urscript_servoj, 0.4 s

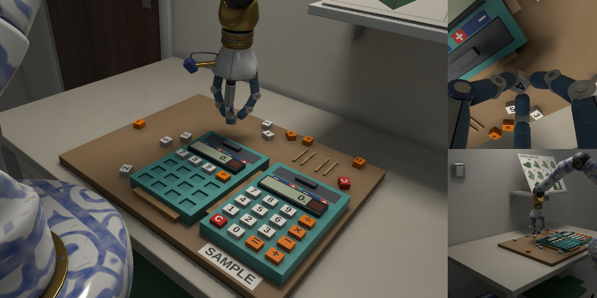R joints -22 44 -18 88 17 49 -29, 581 92 882, 2 1 -100, 89 45 3, 20, tips 0 -18 146, 16 9 146, -16 9 146. Torso joints 534. Base. Camera 17 -328 1252, 66 51 -55, 64 -77 5
servoj([-0.3819, 0.7653, -0.3137, 1.5428, 0.3017, 0.8575, -0.5114])
rq_move(218)
set_thumb([0.000, -0.018, 0.146])
set_index([0.016, 0.009, 0.146])
set_middle([-0.016, 0.009, 0.146])
set_torso([0.534])
set_base([0.000, 0.000, 0.0000])

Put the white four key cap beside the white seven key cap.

servoj([-0.4953, 0.5251, -0.3522, 2.0089, 0.3711, 0.6068, -0.2929])
rq_move(246)
set_thumb([0.000, -0.011, 0.143])
set_index([0.008, 0.005, 0.142])
set_middle([-0.009, 0.005, 0.143])
set_base([0.000, 0.000, -0.0001])
